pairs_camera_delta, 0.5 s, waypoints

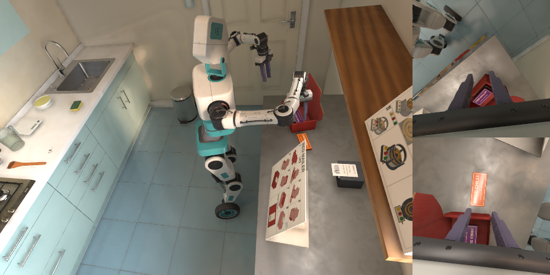R 545 -113 1533, 20 81 56, -98 14 14, 50. L 391 -385 1689, 27 74 62, 65 -62 44, 40. Base. Camera 1279, -17 -66 -73

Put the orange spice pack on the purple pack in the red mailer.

R: position x=+28 y=+81 z=-8 rotation rx=+11.7 ry=-4.9 rz=-2.2 grip=+30 | L: position x=+0 y=+0 z=+0 | base forward=+0 left=+0 turn_left=+0.0
